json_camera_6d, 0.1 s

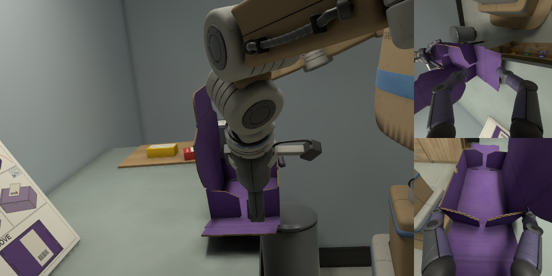R 103 64 953, -7 73 -68, -98 7 17, 126, tips 0 -78 144, 0 81 144. L 81 89 614, 17 58 80, -5 81 -58, 50, tips 0 34 146, 0 -33 147. Base. Camera 344, -11 -96 -24
{"right": {"position": [0.103, 0.064, 0.953], "rotation": [-0.173, -0.678, -0.714, -0.983, 0.069, 0.173], "gripper": 0.126, "thumb": [0.000, -0.078, 0.144], "index": [0.000, 0.081, 0.144]}, "left": {"position": [0.081, 0.089, 0.614], "rotation": [0.984, -0.059, -0.170, -0.051, 0.814, -0.579], "gripper": 0.050, "thumb": [0.000, 0.034, 0.146], "index": [0.000, -0.033, 0.147]}, "base": [0.000, 0.000, 0.000]}

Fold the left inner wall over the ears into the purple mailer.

{"right": {"position": [0.102, 0.065, 0.953], "rotation": [-0.173, -0.680, -0.712, -0.983, 0.069, 0.173], "gripper": 0.126, "thumb": [0.000, -0.074, 0.146], "index": [0.000, 0.076, 0.146]}, "left": {"position": [0.092, 0.134, 0.611], "rotation": [0.981, -0.072, -0.182, -0.041, 0.835, -0.549], "gripper": 0.050, "thumb": [0.000, 0.034, 0.146], "index": [0.000, -0.033, 0.147]}, "base": [0.000, 0.000, 0.000]}
